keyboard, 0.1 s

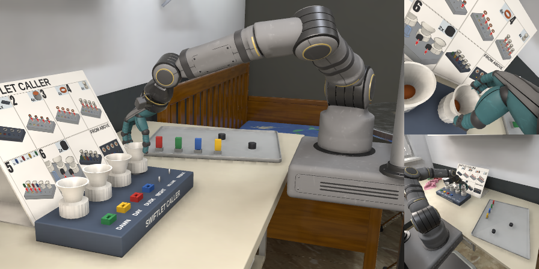R -154 291 1031, 2 100 -2, -73 3 68, 46, tips 13 9 105, 20 68 106, 5 67 105. Base. Camera 395, 0 24 97, 100 -1 0

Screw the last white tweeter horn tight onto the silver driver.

> w1 e11 x15 thumb 0 -3 1 index 1 2 0
